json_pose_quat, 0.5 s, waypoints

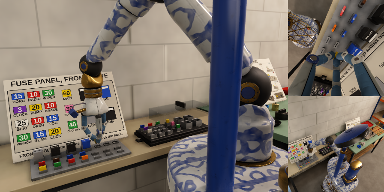R 352 353 67, 1 0 -100, 98 19 1, 1, tips 0 -11 146, 6 5 145, -5 5 145. Base. Camera -384 394 376, 94 -27 -22, -29 -96 -3
{"arm": {"position": [0.352, 0.353, 0.067], "rotation": [0.004, 0.634, 0.773, 0.001], "gripper": 0.001, "thumb": [0.000, -0.011, 0.146], "index": [0.006, 0.005, 0.145], "middle": [-0.005, 0.005, 0.145]}, "base": [0.000, 0.000, 0.000]}

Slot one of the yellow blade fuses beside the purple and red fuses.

{"arm": {"position": [0.423, 0.182, 0.086], "rotation": [0.003, 0.635, 0.773, -0.001], "gripper": 0.004, "thumb": [0.000, 0.005, 0.137], "index": [-0.010, -0.006, 0.133], "middle": [0.011, -0.006, 0.133]}}
